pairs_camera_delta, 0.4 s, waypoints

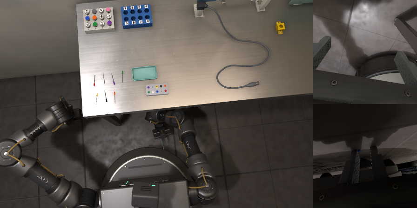R 54 260 1711, 20 83 51, 96 -27 6, 20. L -420 79 1358, 0 24 97, 98 -18 4, 110. Camera 1744, 1 -17 -99

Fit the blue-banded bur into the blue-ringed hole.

R: position x=-4 y=+2 z=-2 rotation rx=+0.9 ry=+0.2 rz=+4.2 | L: position x=+0 y=+0 z=+0
